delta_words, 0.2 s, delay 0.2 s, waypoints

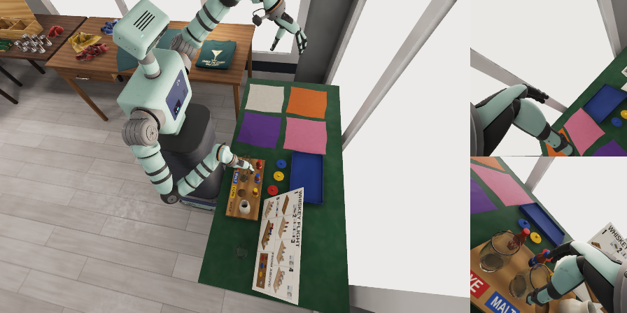R -17 999 472, 1 100 0, 98 -1 -20, 68, tips 13 -1 105, 18 79 106, 3 79 106. L 149 469 677, 0 100 0, -97 0 23, 81, tips 13 10 103, 18 -89 104, 3 -90 105. Base. Camera 1129, -5 87 49, 100 6 0

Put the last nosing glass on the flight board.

R left 1 up 19 near 8 open 1t500499500i500500500m500500500 L right 0 tipaway 0 B500500499
